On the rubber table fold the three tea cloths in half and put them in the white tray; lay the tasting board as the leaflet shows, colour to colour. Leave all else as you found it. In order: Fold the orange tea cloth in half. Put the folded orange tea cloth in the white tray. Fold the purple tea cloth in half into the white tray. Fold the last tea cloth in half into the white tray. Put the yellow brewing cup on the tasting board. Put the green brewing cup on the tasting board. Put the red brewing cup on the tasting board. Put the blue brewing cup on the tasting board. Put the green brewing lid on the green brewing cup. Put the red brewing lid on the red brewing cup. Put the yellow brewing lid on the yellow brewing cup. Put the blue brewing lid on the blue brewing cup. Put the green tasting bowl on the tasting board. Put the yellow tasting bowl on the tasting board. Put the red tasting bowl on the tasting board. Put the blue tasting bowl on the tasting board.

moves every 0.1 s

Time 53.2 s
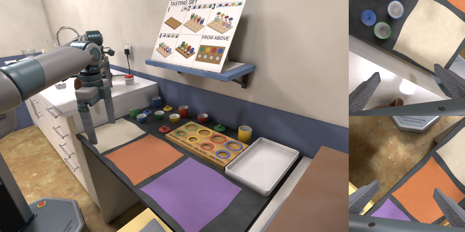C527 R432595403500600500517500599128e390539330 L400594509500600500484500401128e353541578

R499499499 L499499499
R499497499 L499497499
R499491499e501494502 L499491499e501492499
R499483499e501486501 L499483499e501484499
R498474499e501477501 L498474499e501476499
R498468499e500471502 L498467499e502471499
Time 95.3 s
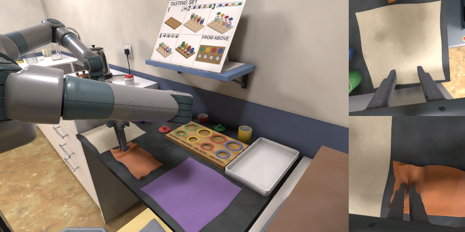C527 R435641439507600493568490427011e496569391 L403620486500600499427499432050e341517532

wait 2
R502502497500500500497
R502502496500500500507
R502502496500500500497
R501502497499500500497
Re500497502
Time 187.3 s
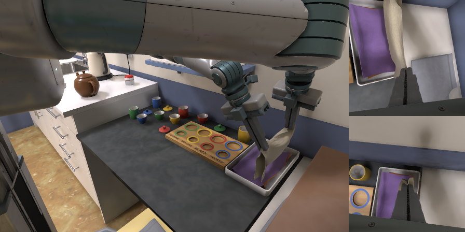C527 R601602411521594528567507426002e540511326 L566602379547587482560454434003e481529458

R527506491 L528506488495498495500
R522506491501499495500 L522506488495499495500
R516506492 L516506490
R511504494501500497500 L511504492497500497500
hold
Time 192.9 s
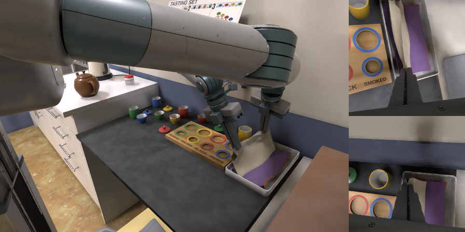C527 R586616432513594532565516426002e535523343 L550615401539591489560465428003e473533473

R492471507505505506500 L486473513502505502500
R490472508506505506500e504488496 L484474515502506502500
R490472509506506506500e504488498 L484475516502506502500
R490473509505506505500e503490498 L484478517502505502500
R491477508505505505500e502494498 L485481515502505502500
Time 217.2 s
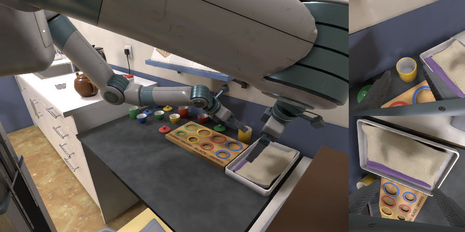C527 R566614399485590541435522428127e533516307 L567620448570566527536500407076e435570445

R484494493503518516500 L519513509
R485493493503518516500 L517515508
R484494494503517515500 L515516507
R486494494503515514500 L512517505
R487494495503513512500 L510515505
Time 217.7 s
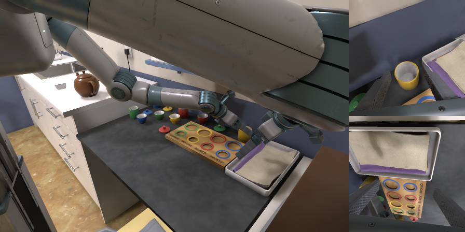C527 R561612396478584549417510445127e531518300 L574626450570566527536500407076e443566443

R490495495502511510500 L507514504
R491496497502509508500 L506511503
R493496498501507506500 L504508502
R494497499501505505500 L502506502
R496498499
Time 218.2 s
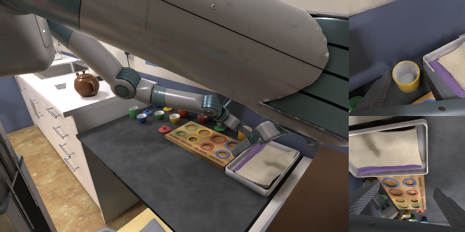C527 R558611394475580554410501456127e530519296 L577632452570566527536500407076e447563441

hold
hold
hold
L499498500500500500496
hold
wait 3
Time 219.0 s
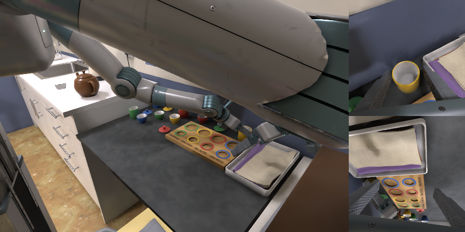C527 R558611394474580554410500457127e530520295 L577632452570566527536500407075e448562441

L498499500500500500496
L498499500500500500496
L498499501500500500496
L498498501500500500496
L498498501500500500496
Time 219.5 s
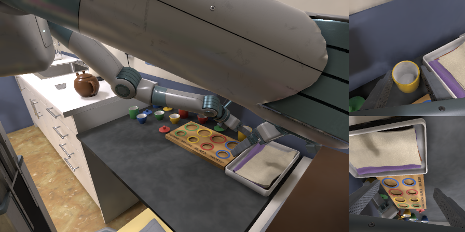C527 R558611394474580554410500457127e530520295 L577632452570566527536500407064e448562441

L499498500500500499496
L499499500500500499496
L498499500500500500496
L498499500500500500496
L498499500500500500496
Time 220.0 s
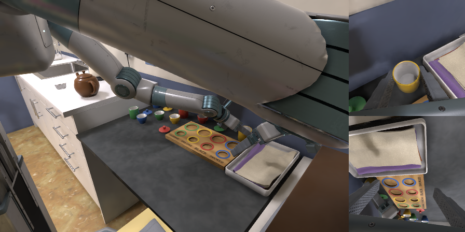C527 R558611394474580554410500457127e530520295 L577632452570566527536500407057e448562441

hold
L499499500500500500496
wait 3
L498490500
L496482501e496502509
L484475505500499500500e481511517
L468474509e467519522
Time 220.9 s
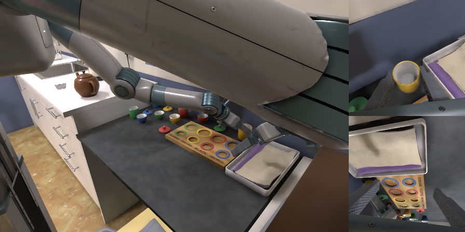C527 R558611394474580554410500457127e530520295 L576628452570566528537500407056e446564443

L454481513500498500500e455524523
L447488515500498499500
L443494516500497499500
R499499500500501500500 L442497517
L442498517500497500500
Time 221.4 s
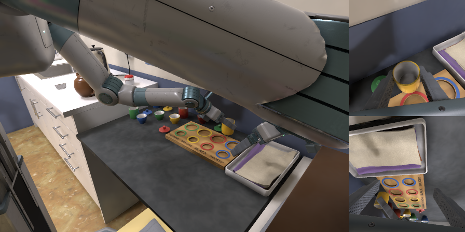C527 R558611394474580554410500457127e530520295 L558623457569566529539500408056e425574451

L442500517500497500500
L446502516
L452504514500498500500e458508513
L463505511e468505511
L473506508e478503507
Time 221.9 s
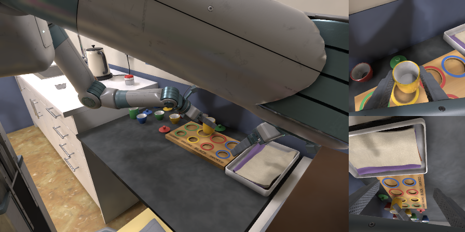C527 R558611394475580554409500458127e530520295 L535624463568566531542500409056e405579457

L484504505500499500500e488501504
hold
L496500501
hold
hold
hold
